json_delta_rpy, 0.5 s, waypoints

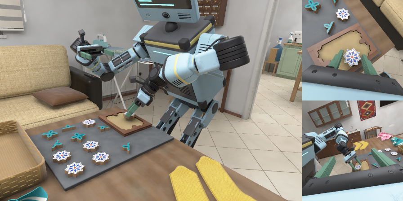R 506 -79 282, -8 99 -7, 100 7 -6, 110. L 471 109 57, 44 -39 -81, -67 -74 -1, 56. Base. Camera 975 820 442, -62 -70 -35, -76 65 6

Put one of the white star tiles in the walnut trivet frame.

{"right": {"position": {"x": -0.2, "y": -0.1, "z": 0.1}}, "left": {"position": {"x": -0.4, "y": 0.4, "z": -1.6}, "rotation": {"roll": 0.0, "pitch": 0.1, "yaw": 0.0}, "grip": 0.48}}
